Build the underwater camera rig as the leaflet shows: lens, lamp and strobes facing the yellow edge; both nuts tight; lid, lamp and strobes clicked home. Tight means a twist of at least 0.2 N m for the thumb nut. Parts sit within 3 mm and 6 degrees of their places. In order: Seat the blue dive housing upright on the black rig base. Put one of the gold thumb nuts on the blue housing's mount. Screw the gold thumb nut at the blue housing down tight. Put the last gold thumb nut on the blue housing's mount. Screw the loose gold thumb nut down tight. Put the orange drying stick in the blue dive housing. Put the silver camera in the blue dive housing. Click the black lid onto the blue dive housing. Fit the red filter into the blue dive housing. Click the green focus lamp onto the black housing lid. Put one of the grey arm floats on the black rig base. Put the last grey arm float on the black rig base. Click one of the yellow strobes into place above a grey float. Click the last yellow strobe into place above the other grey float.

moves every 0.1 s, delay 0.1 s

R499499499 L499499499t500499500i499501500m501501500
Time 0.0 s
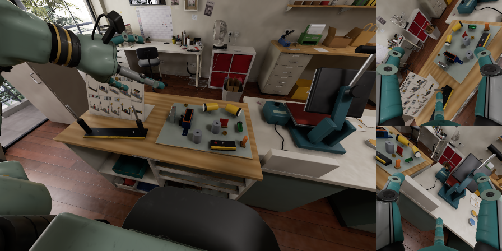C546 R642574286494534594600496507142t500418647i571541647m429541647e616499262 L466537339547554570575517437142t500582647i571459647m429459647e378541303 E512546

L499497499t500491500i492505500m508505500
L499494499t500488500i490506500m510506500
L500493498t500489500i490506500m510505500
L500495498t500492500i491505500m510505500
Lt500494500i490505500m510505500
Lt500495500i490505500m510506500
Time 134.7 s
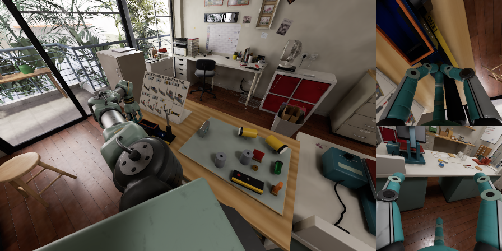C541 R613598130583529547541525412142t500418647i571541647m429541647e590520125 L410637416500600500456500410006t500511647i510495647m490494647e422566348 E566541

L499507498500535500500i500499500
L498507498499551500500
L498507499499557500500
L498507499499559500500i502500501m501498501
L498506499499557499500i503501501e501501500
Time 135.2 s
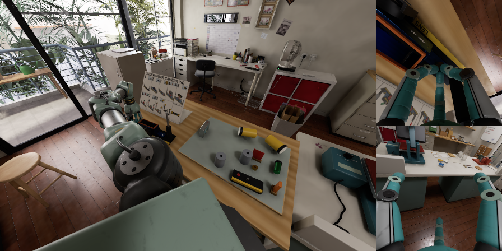C541 R612599130583529547541526412142t500418647i571541647m429541647e590521125 L410637417499600501425500433005t500511647i507493646m490497646e422566349 E566541

L498501499499542500500i504502502
L499496499499524500500
L499495499499510500500i505503502m502494502
Li505503502m501494502
Li501501500m500499500
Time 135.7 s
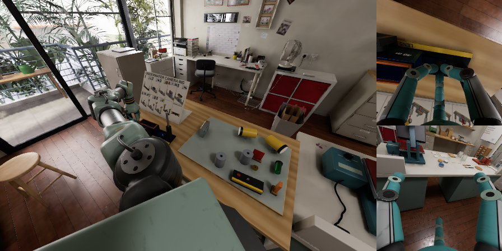C541 R613598130583529547541525412142t500418647i571541647m429541647e590520125 L410637416500600500402500479006t500511647i510494647m491495647e422564348 E566541

Li499500499m500501499
Li498499499
hold
hold
L499499499500482500500t500504500i503498500m496498500
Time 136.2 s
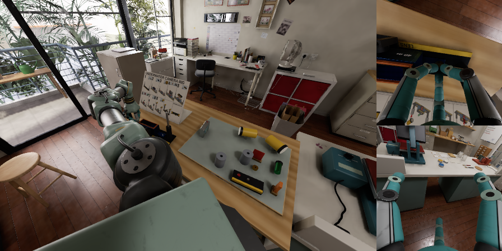C541 R613598130583529547541525412142t500418647i571541647m429541647e590520125 L410636416500600500402500481006t500511647i510495647m491494646e422564349 E566541

L499499499500463500500
L499499499501447500500t500504500i503498500m496498500
L500498499501443500500e498506498
L500498498500442501500
L500500499500444500500i501499500
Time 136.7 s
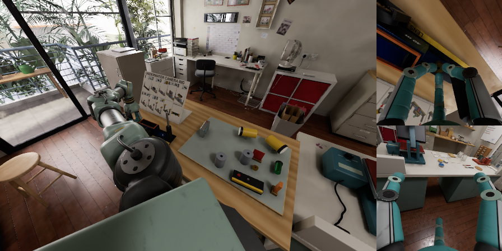C541 R613598130583529547541525412142t500418647i571541647m429541647e590520125 L410636416500600500427500432014t500515647i513493646m487492646e422565348 E566541

L500508499500459500500
L500515499500481500500
L500514499500515500500
L498513498499544500500
L497512498499564500500t500499499m500498501e500503501
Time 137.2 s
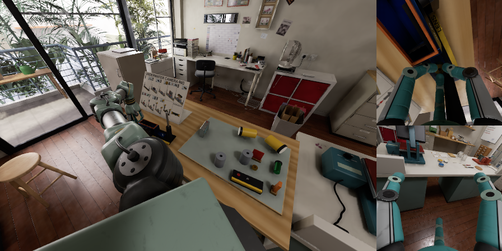C541 R612599130583529548541526413142t500418647i571541647m429541647e589521126 L410638417499600501452501412013t500515647i511494645m485494645e423567350 E566541

L497512499498573500500t500494498i498503499m505501499e501503500
L498511499499576500500t500490496i496506497m509504497
L499509498499573500500t500489495i495506496m510504496
L500498498499553500500t500495498i499504499m508501499
L501487500499527500500t500503502i506498503m500496503
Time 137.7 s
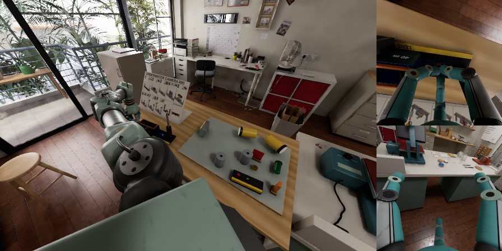C541 R612599130583529547541526412142t500418647i571541647m429541647e590521126 L410639417499600500401499489000t500509643i504496641m491498642e423566350 E566541

L502485501500489500500t500508503i510495505m494494505
L501487500500458500500t500506502i508496504m495495504e497497498
L500493498500437500500t500504501e499503499
L500496498501429500500e499506500
L500498498501426500500e498506498
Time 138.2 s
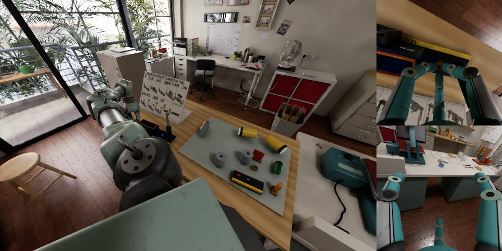C541 R613598130583529547541525412142t500418647i571541647m429541647e590521124 L410635416500600499409499459015t500516646i513492646m487493647e422564348 E566541

L499501499501429500500
L499511499500449500500
L499521500500475500500
L500520500500513500500
L499514498500543500500
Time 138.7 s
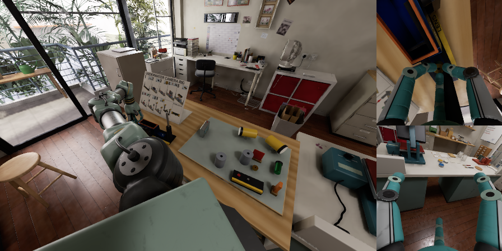C541 R612598130583529547541525412142t500418647i571541647m429541647e590521125 L411638417500600500460500408014t500516646i513494645m486494645e422567348 E566541

L498513498499564500500e501504501
L497513498498572500500m501496502e500503499
L499512499498575500500i507500503m501495503e501503501
L499510498498572501500t500499500i507500503m498495503
L499499497499553501500i508499503
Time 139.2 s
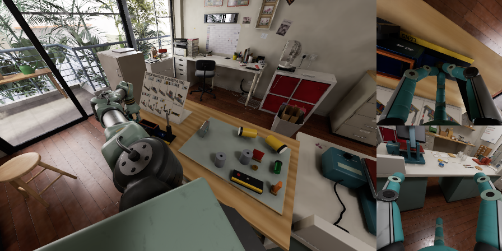C541 R612599130583529547541526412142t500418647i571541647m429541647e590521126 L410638417501600501405501470009t500516646i505492643m488499643e423566350 E566541

L499489497499531501500t500501500m496494504
L499486498i509499503m498492503
Li505499502m499495502
hold
hold
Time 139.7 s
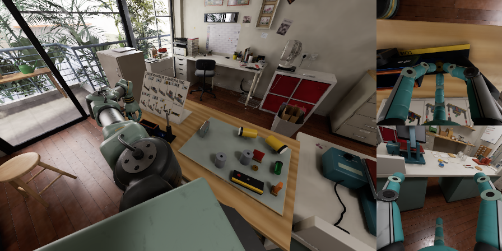C541 R613598130583529547541525412142t500418647i571541647m429541647e590521124 L411635416500600500400500506017t500517646i514491646m485492647e422563348 E566541

hold
hold
hold
L499499499500477500500
L499499499500454500500i500501499m501501499
L499499499500434500500t500496498i494504497m506504497e501506499
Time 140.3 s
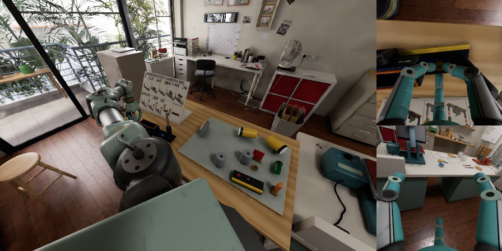C541 R613598130583529547541525412142t500418647i571541647m429541647e590521125 L410635416499600500400499503018t500517646i514491647m485491647e422563348 E566541

L500498499501428500500t500498500i499501500m501501500
L499498499501426500500t500495498i493504497m507504497
L499500499500429500500t500490496i487507493m513507493
L499511499500448500500t500501501i502499501m498499501
L500521499500474500500
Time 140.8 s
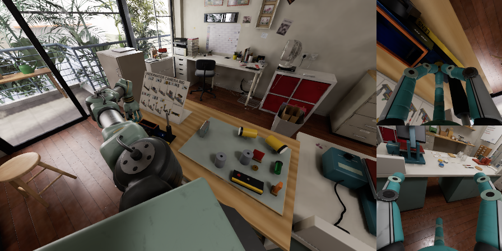C541 R613598130583529547541525412142t500418647i571541647m429541647e590521125 L410635416500600500441500420003t500511644i508496643m493496644e422565348 E566541

L500520499500512500500e505514502
L500512499500543500500m496497502e503508501
L498511499499564500500t500502501i505496504m496495504e502504500
L498511499499573500500i507496504m496495504e500501501
L499511500499575500500t500502501i510497505m496493505
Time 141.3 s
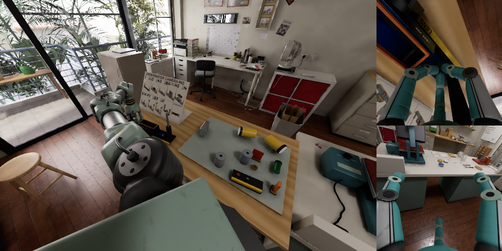C541 R612599131583529548541526413142t500418647i571541647m429541647e589521126 L410638417499600501432500427007t500515646i506494643m489496644e423567350 E566541

L499509499499572500500t500503501i514496506m493491506
L499499499499553501500t500503500i516495506m492489506
L499489498499527500500i518495506m491488506
L499487499499489500500i519496506m491487506
L499489499500458500500t500499499i506500502m498495502e495498496
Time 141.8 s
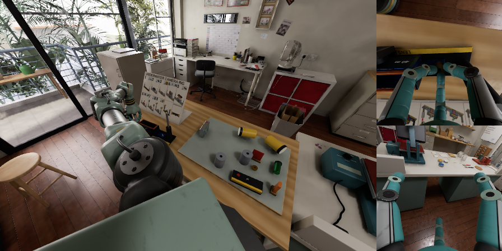C541 R612599130583529547541525412142t500418647i571541647m429541647e590521125 L410638416500600500400500502017t500518647i513490646m486494646e423565349 E566541

L500493498500438501500t500494498i489505496m510506496e498504498
L501496498501429500500t500487494i477510489m520513489
L501497499501426501500t500481491i472513483m526517482
L499500499500429501500t500485492m520513486
L499511499500449500500t500507504i507495504m492495504
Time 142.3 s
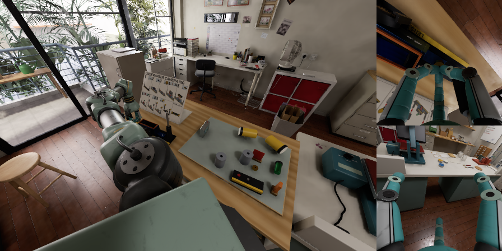C541 R613598130583529547541525412142t500418647i571541647m429541647e590521125 L411635416500600500426500433000t500508642i506498642m494497642e422565348 E566541

L499521499500475500500t500508504i508494505m491495505
L499521500500513500500i508495504
L499512499500543500500e503507503
L498511499499564500500i506495504m495495504e502505501
L498511499499572499500t500503502i507496504m496494504
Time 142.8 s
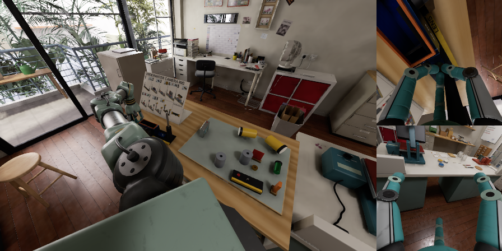C541 R612599130583529548541526413142t500418647i571541647m429541647e590521126 L410638417499600500446500416007t500513645i508495643m489496644e423567350 E566541

L499511500499575499500i511497505m495493505
L499509499499572500500t500502501i515496506m493490506
L499499498499553501500i517495506m492489506
L499488498499531501500i519495507m491488507
L500486499t500500499i519496507m490486507
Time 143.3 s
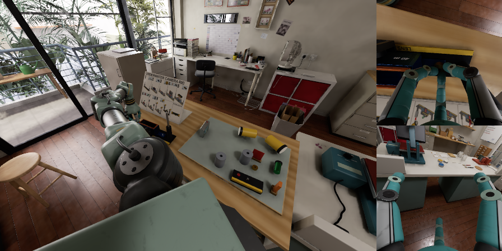C541 R612599130583529547541526412142t500418647i571541647m429541647e590521126 L410638417500600500400500495010t500518647i506492643m488499643e423565350 E566541

Li510499503m493488505
Li496502498m501499499
Li492503497m505505497
hold
Lm503504498
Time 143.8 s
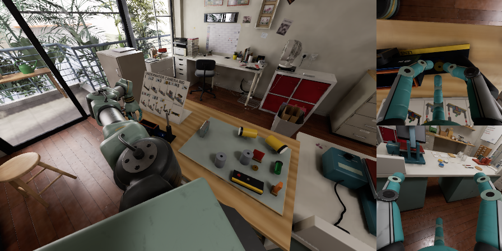C541 R613598130583529547541525412142t500418647i571541647m429541647e590520125 L411635416500600500400500506024t500518646i519490648m482487649e422563348 E566541

hold
hold
L499499499500477500500i499500500e500505498
L499499499501453500500
L499499499501434500500t500495498i492504496m508505496
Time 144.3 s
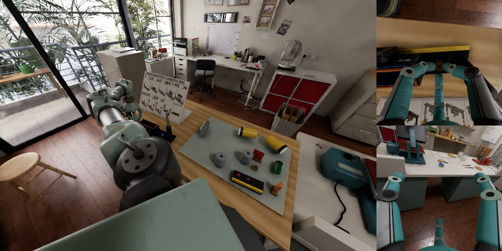C541 R613598130583529547541525412142t500418647i571541647m429541647e590520125 L410635416499600500400499496019t500518646i515491647m485491647e422563348 E566541

L500498499501428500500t500498500i498501500m502501500
L500498499500426500500t500493497i490506495m509506495
L500500499500429500500t500501502i502499502m498499502e501507499
L499511499500448500500t500501501
L499521499500475500500
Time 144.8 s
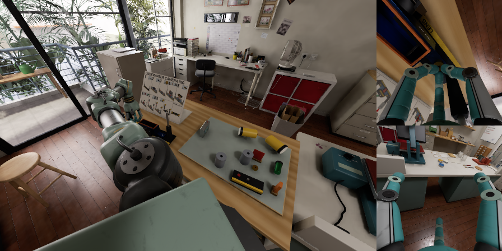C541 R613598130583529547541525412142t500418647i571541647m429541647e590520125 L411635416500600500449500414008t500514646i509494645m490494645e422565348 E566541

L499520499500513500500
L498513498500543500500
L497513498499564500500i503497502m499497502
L497512499498572500500m500496502e501502499
L498512499498575500500i508499503
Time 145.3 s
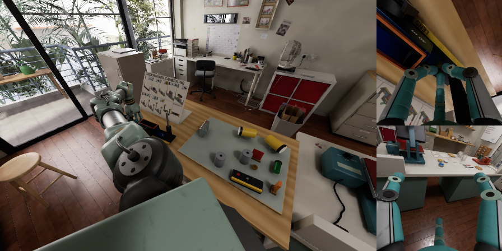C541 R612599131583529548541526413142t500418647i571541647m429541647e590521126 L410638417500600501425501434010t500515646i506492644m487496644e423567350 E566541

L498509498499572501500t500502500i512498504m496493504
L499499497499554501500i514497505m496491505
L498489498499527501500t500503500i516497505m495490505
L499487498499489500500i516498505m494489505
L500489500500458500500t500500501i505501502m499495502
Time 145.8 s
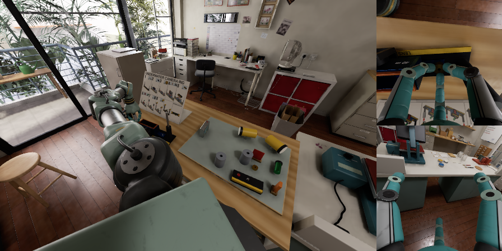C541 R612598130583529547541525412142t500418647i571541647m429541647e590520125 L410636416500600500400500502020t500517646i517489647m485492647e423565349 E566541

L500494499500438500500t500494498i490506496m508505496e499503497
L500496498500429500500t500486494i478510489m520513488e500507498
L500498498501426501500t500480489i471514481m527517481
L499500499500429501500t500504502i503498502m495498502
L499511499500449501500
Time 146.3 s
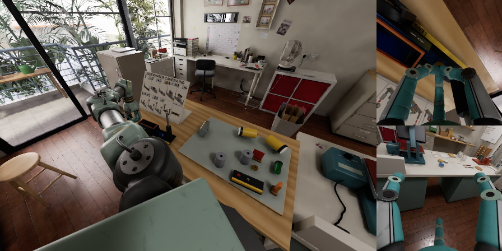C541 R613598130583529547541525412142t500418647i571541647m429541647e590521125 L410635416500600500433500425000t500508642i506498642m495497642e422565348 E566541

L499521500500475500500
L499520499500513500500
L499513499500543500500
L498512498499564500500t500499500i502497502e500504500
L498512499499572499500t500495498i497501499m505500499e499503499
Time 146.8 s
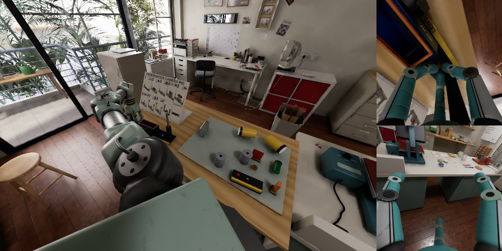C541 R612599131583529548541526413142t500418647i571541647m429541647e589521126 L410638417499600501439500421011t500516646i508494644m487495644e423568350 E566541

L499512499498575500500t500490495i494506496m511503496e500503500
L499509498499572500500t500492496i497505498m509501498
L499497498499553500500t500496498i501503500m505499500
L500486500500531500500t500502502i508499504m497495504
L500484502t500506503i511497505m494493505
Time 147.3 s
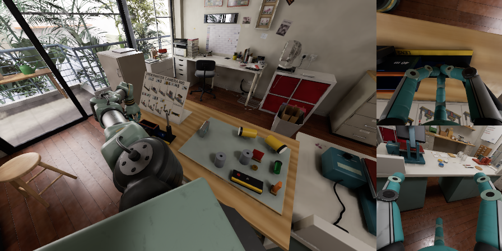C541 R612599130583529547541526412142t500418647i571541647m429541647e590521125 L410639416500600500400500500001t500511644i505496642m491499642e423566350 E566541

Li509496504m494493504
L499493499500501500500
hold
Lt500501500
hold
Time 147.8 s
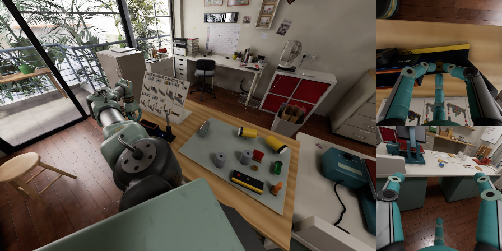C541 R613598130583529547541525412142t500418647i571541647m429541647e590521125 L410635416500600500400500506017t500517647i514492646m486492646e422563348 E566541

hold
L499485499
L502472498500501500500t500504500i504498500m496498500
L516464496500504500500t500507500i507496500m493496500
L534466494501509499500t500507500e487483488
L552475492501514499500e489488491
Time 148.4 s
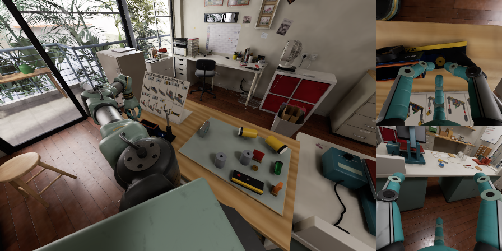C541 R613598130583529547541525412142t500418647i571541647m429541647e590521124 L413627416500600500400500508027t500522647i519490646m481489646e421559347 E566541

L563484491502516499500e492495493
L569490491502518499500e498497499
L571493491502518499500e503501503
L571493491502519499500
L571494490502519499500
